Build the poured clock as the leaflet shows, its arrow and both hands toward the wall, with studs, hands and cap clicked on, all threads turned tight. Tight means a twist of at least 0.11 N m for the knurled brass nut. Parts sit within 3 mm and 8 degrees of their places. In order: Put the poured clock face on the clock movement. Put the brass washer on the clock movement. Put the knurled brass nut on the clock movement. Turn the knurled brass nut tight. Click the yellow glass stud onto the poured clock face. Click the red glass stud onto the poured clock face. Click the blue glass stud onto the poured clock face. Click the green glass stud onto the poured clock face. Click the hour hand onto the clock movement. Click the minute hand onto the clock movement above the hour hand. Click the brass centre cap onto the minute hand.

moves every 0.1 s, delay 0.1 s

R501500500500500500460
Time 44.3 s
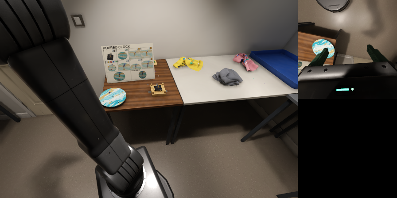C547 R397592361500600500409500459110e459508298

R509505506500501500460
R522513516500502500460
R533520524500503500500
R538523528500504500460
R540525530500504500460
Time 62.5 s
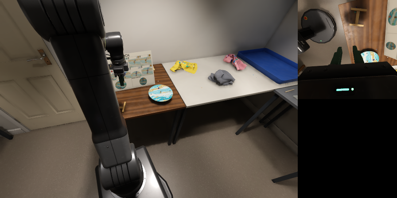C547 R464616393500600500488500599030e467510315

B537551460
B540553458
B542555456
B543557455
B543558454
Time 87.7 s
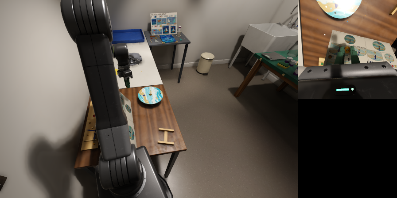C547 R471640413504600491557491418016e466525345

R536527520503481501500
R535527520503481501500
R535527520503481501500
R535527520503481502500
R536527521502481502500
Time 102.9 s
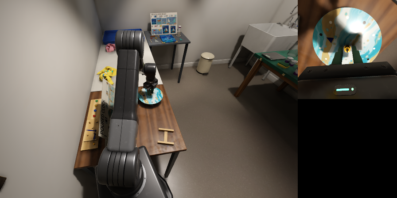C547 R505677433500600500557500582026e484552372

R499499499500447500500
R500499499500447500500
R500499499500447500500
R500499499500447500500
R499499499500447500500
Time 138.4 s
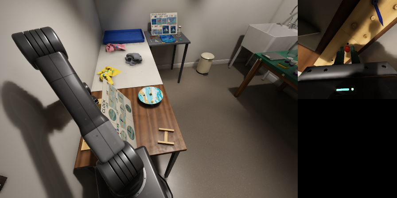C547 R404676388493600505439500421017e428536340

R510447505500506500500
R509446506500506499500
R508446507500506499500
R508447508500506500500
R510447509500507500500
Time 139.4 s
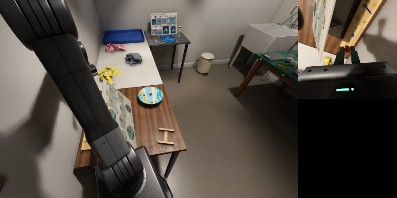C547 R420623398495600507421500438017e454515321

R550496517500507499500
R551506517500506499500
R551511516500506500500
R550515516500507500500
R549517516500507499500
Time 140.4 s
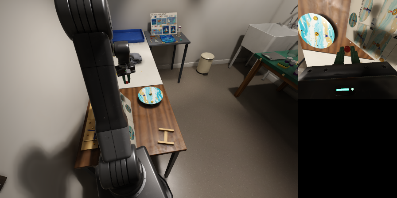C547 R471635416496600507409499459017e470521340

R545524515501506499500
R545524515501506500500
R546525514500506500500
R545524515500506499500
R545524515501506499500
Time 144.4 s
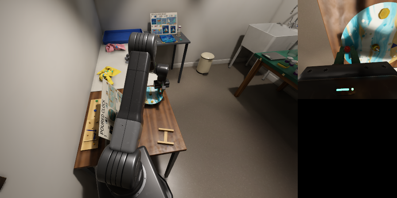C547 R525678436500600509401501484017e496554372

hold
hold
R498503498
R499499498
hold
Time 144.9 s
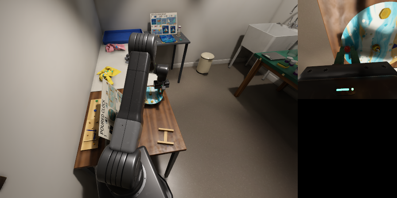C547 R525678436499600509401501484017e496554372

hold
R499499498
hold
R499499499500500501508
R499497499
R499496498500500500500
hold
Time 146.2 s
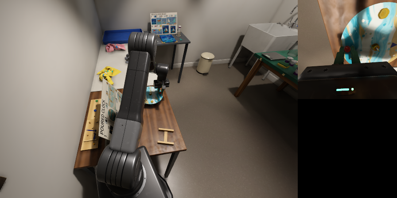C547 R525677436499600508401501484018e496553372

R500502499500500501510
R500502498
hold
R499499499
hold
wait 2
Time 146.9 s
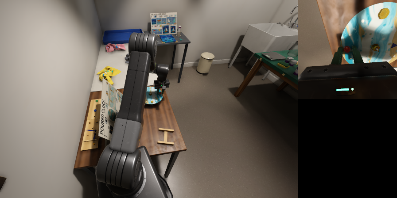C547 R525678436498600508401500484028e497554372

R499486498
R496473497500499499503
R484466494500496499500
R471468492500494500500
R461469489500492500500
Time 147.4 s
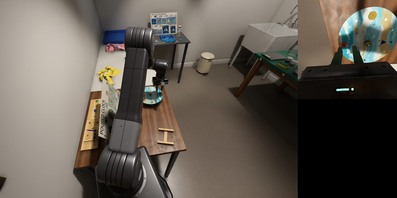C547 R519666434499600508402501479031e492545366

R455471487500490500500
R453472486500489500500
R453472486500490501500
R454472486499490501500
R454472486499489500500
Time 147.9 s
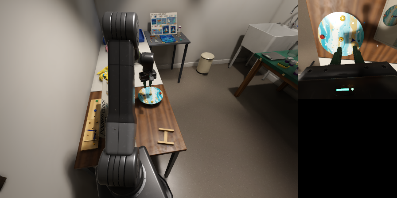C547 R495651428497600508408500462031e479532355

R453472486500489500500
R453472487500490500500
R453472486499490500500
R453472487499489500500
R453472486500489500500
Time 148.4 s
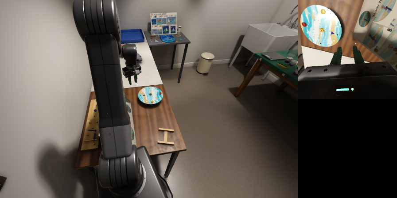C547 R470637421496600506417501444031e468523342

R454473486500490501500
R453474486500490501500
R452475486499490500500
R451478486499490500500
R450482486500491500500
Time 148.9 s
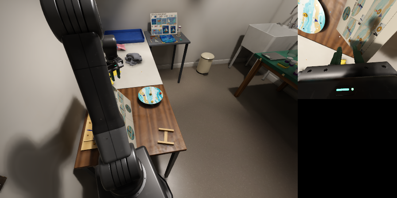C547 R444623414496600505429500429031e460519332

R449487485500492500500
R448492485500493501500
R449502486500494501500
R452513485499495500500
R458526486500496500500
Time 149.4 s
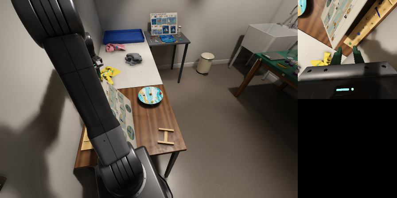C547 R417622407495600504438500421031e449520329

R466537489500497501500
R476546490500498501500
R484551492
R489552493
R493553494
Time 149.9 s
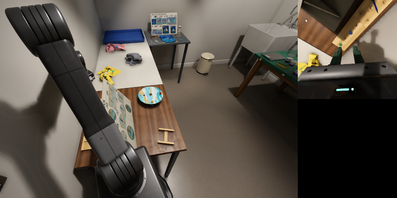C547 R404647402495600504441500419031e437528336

R495553495
R495554495
R496553496
R497551496
R499543497
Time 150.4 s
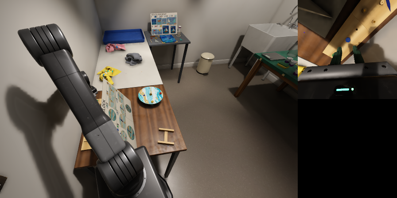C547 R401676400495600504441500419031e426543347

R500532498
R501516499
hold
R501499500
hold
hold
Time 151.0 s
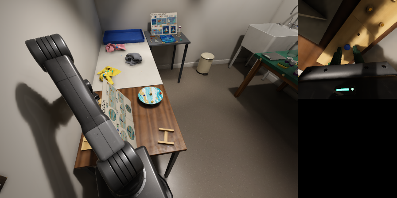C547 R401685400495600504441500419031e423549350

hold
hold
R501499500
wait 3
R501503500
R500506500501499501500
R500507500
R500505499
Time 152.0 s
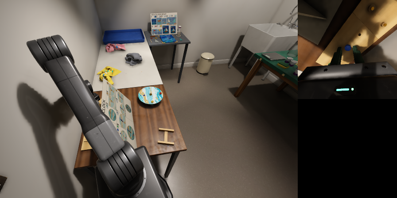C547 R401687400494600505442500419031e423550351

R501504499
R501502500
R501501500
hold
R500499499500500501469
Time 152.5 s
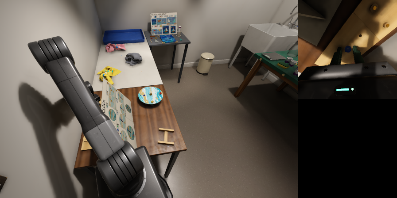C547 R401688400494600505442500419031e422551352

hold
hold
hold
hold
hold
R502487500
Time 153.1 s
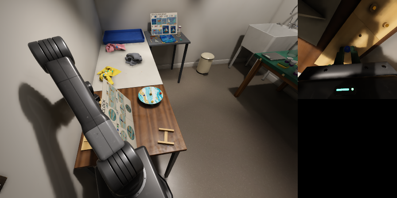C547 R401688400493600505442500419018e422551352

R502473500500501500500
R505459501500504500500
R508453502500506500500
R509448504500507500500
R508447505500507499500
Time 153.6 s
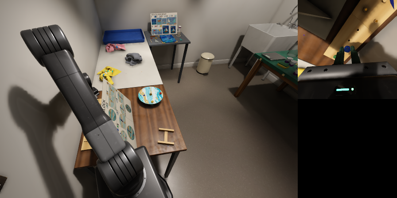C547 R404668402493600506436500424018e431537344

R507446505500508499500
R507447505500508500500
R508447506500508500500
R511448507500508500500
R516450508500508500500
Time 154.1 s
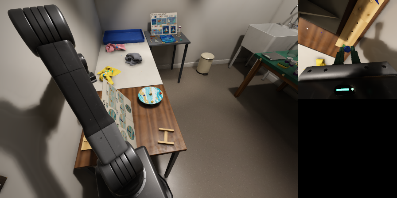C547 R408639405495600507425500434018e442525333

R522452509500508500500
R531459511500509500500
R539468513500509500500
R546482514500509500500
R550494514500508500500
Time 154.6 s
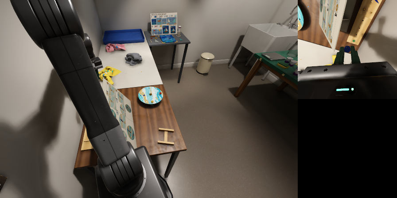C547 R425620412495600508415500447018e453519329

R550507514500508499500
R548516514500508499500
R545524513500508499500
R543529513500508500500
R541533512501508500500
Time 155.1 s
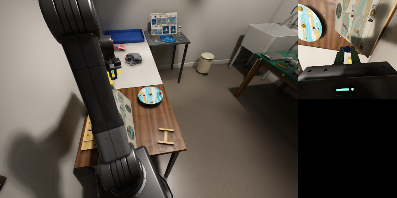C547 R450630419497600507408500460018e461521337

R539536511501508500500
R537536511500508499500
R536536511500508499500
R536537511501508500500
R537537511501508500500
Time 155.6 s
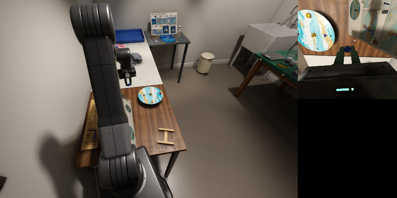C547 R470650426498600508403500474018e467530351

R536536511501507500500
R534534510500507500500
R525530506500505499500
R514524504501503499500
R505513501
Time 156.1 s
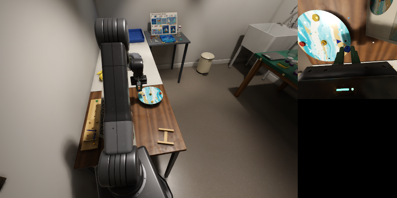C547 R485667430499600508401500484018e473541363

hold
R500499498500500500500
hold
R499499499
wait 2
R498499498
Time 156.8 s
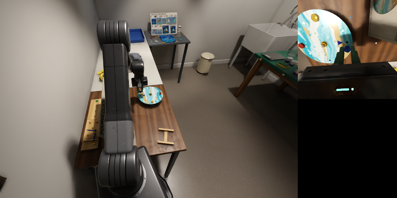C547 R485668431499600509401500484018e473541364

hold
hold
hold
R500500499
R501502499
R501508498
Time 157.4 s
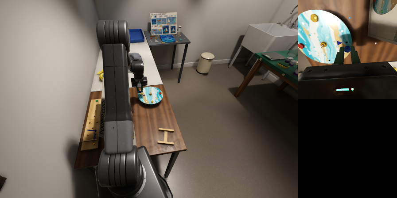C547 R485669430499600509401500484018e473542364

R500513498
R500517499
R500516499
R500511499
R500505499
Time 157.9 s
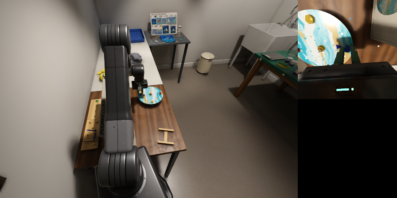C547 R485676430499600508401500484018e473546368

R500502499
R499502499
hold
hold
hold
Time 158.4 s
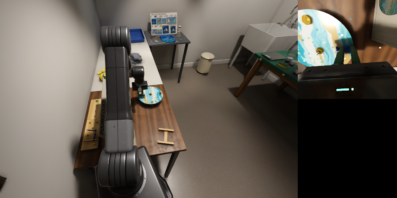C547 R485678430499600509401501484018e473547369

hold
R500500499
R501502499
R501505499
R501508499
R501508499
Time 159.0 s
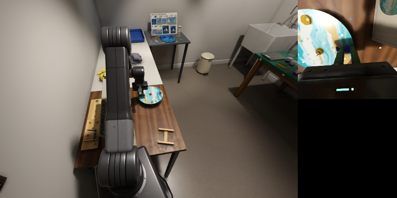C547 R485679431499600509401500484018e473548370

R501507499
R500503499
R499499499
R499498499
hold
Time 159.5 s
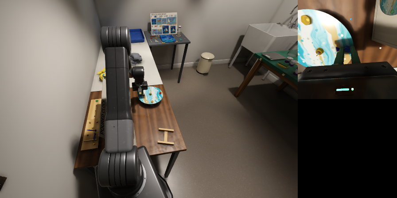C547 R485678430499600508401501484018e473547369

hold
hold
R499497498500500500508
R499495499
hold
hold
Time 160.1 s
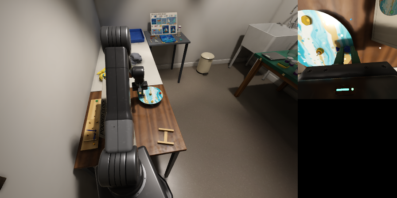C547 R485678430499600508401500484018e473547368

hold
hold
hold
R499499499
R499501499501500500510
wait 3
